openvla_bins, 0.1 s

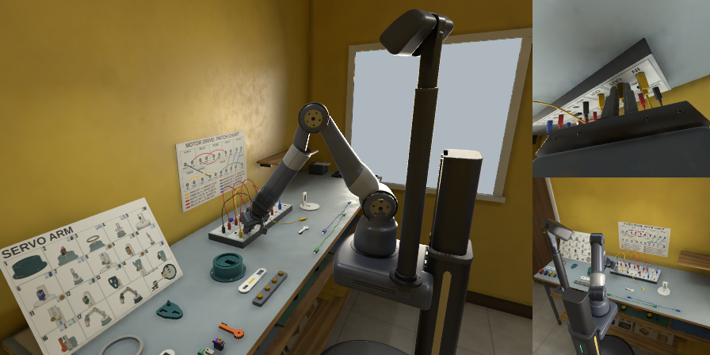R -79 219 1267, -36 63 69, -80 18 -58, 11. Base. Camera 606, -3 -96 -27

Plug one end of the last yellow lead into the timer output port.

128 128 128 127 128 128 60 128 128 128
